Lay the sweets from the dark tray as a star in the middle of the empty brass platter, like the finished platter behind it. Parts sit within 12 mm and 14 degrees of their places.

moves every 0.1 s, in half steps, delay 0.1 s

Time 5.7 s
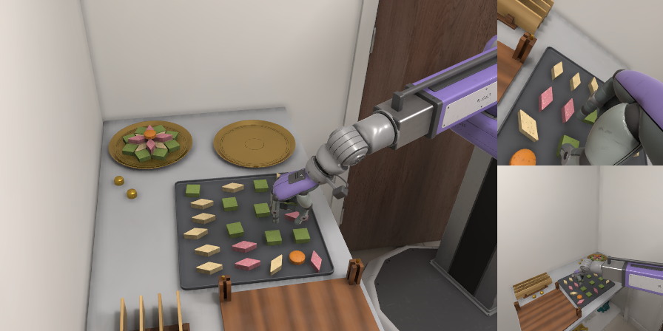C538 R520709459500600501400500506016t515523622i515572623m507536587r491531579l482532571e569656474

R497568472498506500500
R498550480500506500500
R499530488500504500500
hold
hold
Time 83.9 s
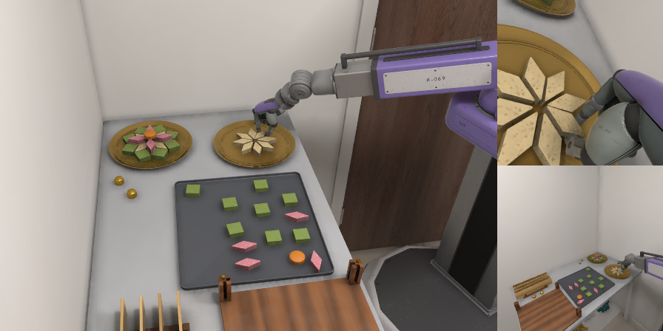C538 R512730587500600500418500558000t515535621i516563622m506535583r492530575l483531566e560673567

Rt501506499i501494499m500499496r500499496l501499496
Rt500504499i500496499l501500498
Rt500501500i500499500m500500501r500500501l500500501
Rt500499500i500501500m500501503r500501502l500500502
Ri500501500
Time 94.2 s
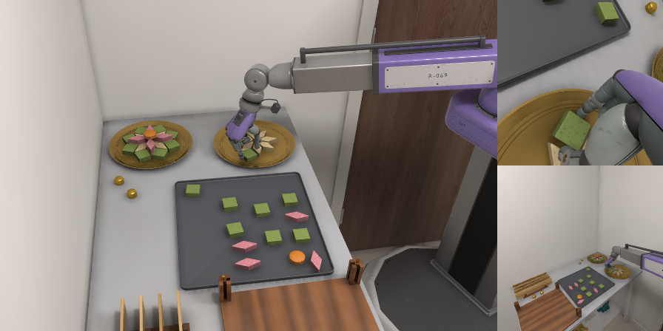C538 R501727559529594518421534450021t515520622i515576623m506535584r492532578l482533569e530666563

R502498500m500501502
Rm500501502
hold
hold
R498486498t500502500i500498500
R497474494t500499500i500501500
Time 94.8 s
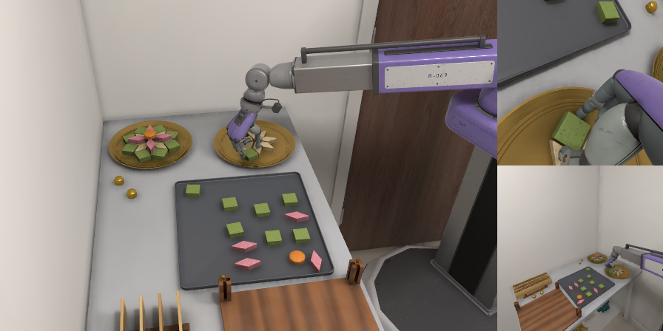C538 R501727559529594518421534450021t515520622i515575623m506536587r492532578l482532570e530666563

R492466477500504504500t500498500i500502500
R490466457497508508500
R486474430493514511500
R484482410491518515500
R482490396490522519500
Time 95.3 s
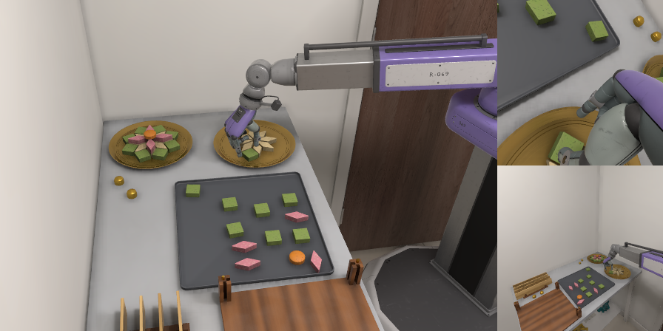C538 R498720549525596514416528454023t515518622i515577623m506536587r492532578l482532570e532661553

R482496388490524521500
R481500384490526523500
R481502386492524523500
R482504396494522522500
R484506408494518518500
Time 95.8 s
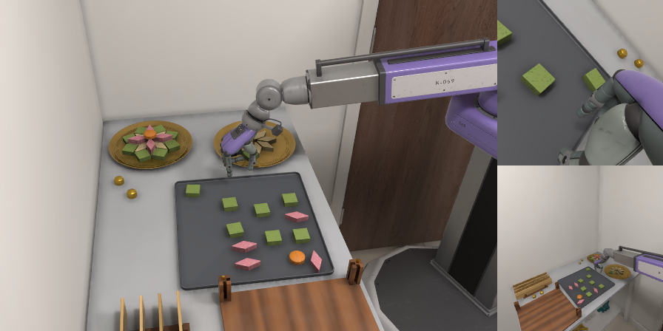C538 R492720521509600503405510471023t515518622i515577623m506536587r492532578l482532570e538664529

R488504431495514514500
R493504449497510512500
R496502474
hold
hold
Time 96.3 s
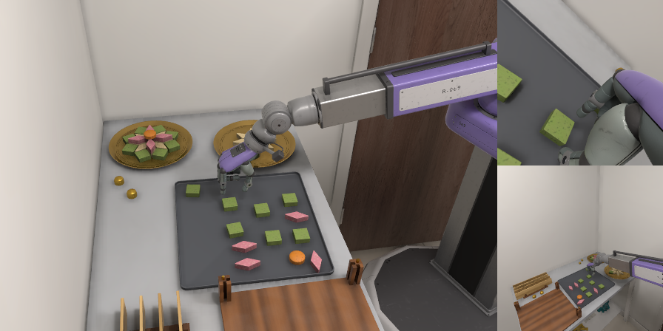C538 R489721507500600500402500480023t515518622i515577623m506536587r492532578l482532570e540666519

hold
R502498500500502500500
hold
R500502498
R491514493
R483526484
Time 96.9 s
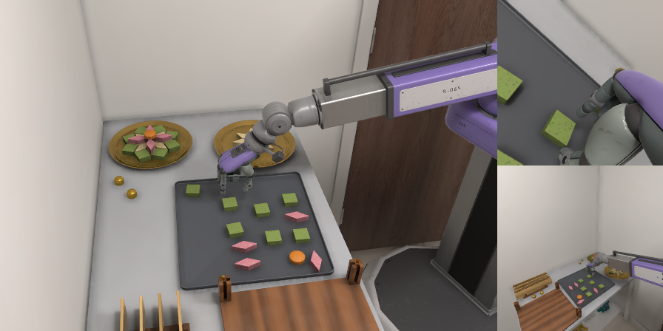C538 R489722507500600500402500481023t515518622i515577623m506536587r492532578l482532570e540667519

R485532487
R495532493
R500526500
R502518500
R502508500
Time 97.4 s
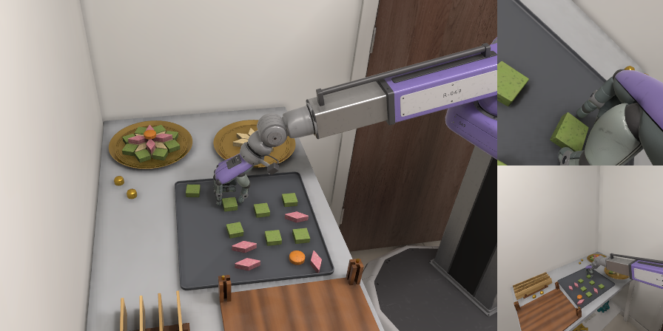C538 R487729504500600500402500481023t515518622i515577623m506536587r492532578l482532570e538674517

hold
hold
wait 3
R500498502t500502500i500490500
R500498502498500500500t500506500
Rt500509500
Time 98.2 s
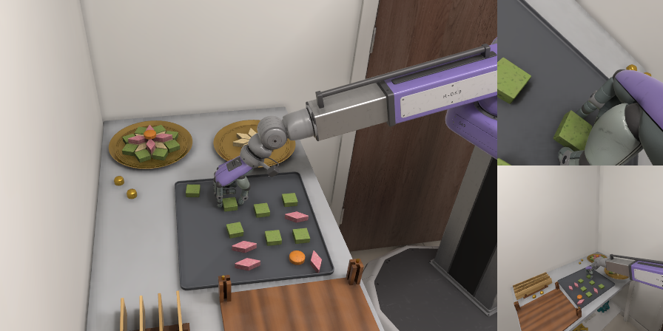C538 R487730504500600500402500481018t515520622i515570623m506536587r492532578l482532570e538674517

Rt500502500i500495500
Rt500505499i501491499m500499498r500499498l501500499
Rt501508497i502488498m500498496r500499496l501499496
R502490500t501510497m500498496l502499496
R502480502t501512497i501490498m500498496r500499496l502499496
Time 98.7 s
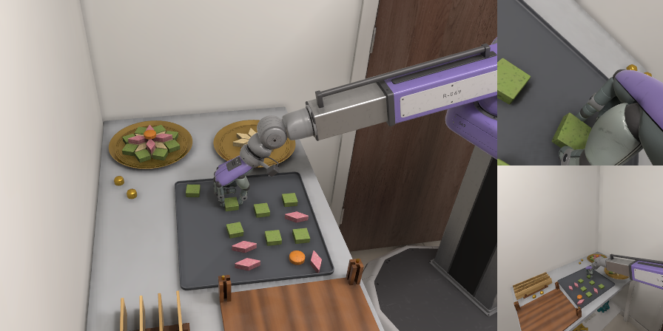C538 R487730504500600500402500481015t515520622i516566623m506534584r492531575l483531567e538674517

R501464508502498500500m500498496r500499496l502500496
R500454522t501511498m500498496r500499496l501499496
R499456552500494500500m500499496r500499496l501499496
R496466584498488500500t501510498m500499496r500499496l500499496
R496480606500484500500m501499496r500499496
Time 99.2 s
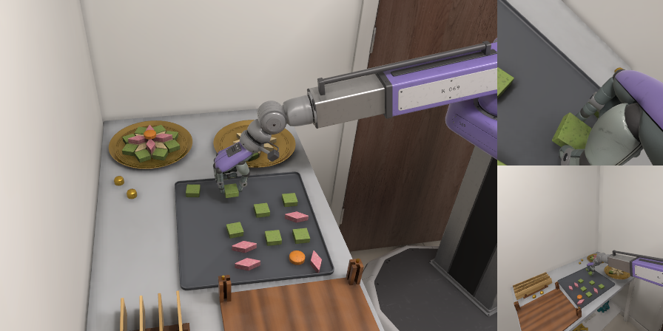C538 R486721514500600500403500477013t515521622i515566623m506532578r492529570l484530561e537666526

R497490616500484500500m501499496r500499496
R497496622500482500500m500499496r500499496l500501498
R494496624500482500500
R495498622500482500500m500500497r500500496
R495498622500484500500
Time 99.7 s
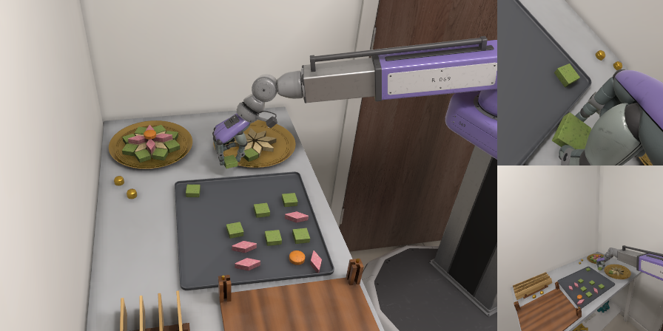C538 R485720543500600500407500462013t515521622i515566623m507531573r492528566l483531557e534665554

R497500622502484500500
R497504618502484500500m500501498r500501498
R496508610500484500500
R497512596500486500500
R497514574500490500500
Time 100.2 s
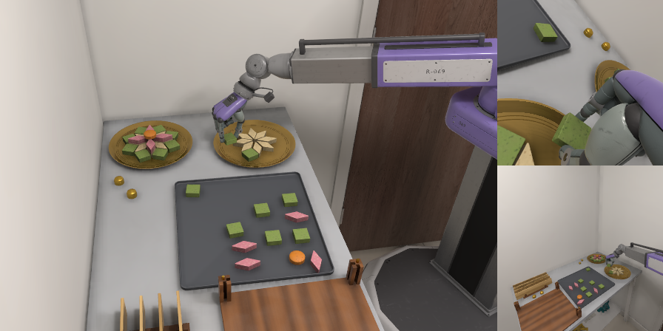C538 R484721571500600500413500450013t515521622i515566623m507532570r492529564l483531557e530667581

R499512552502494500500
R500506526
R501500508
hold
R502498498500500500500
hold
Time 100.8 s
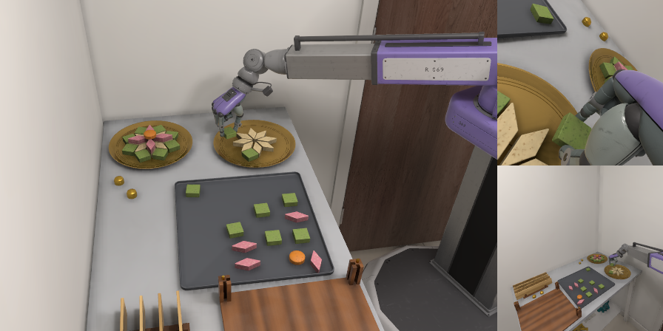C538 R484723578500600500415500448013t515521622i515566623m507532570r492529564l483531557e529669587

R502502498500498500500
R500506500
R500516500500496500500
R502524500
R502526498
R502522498
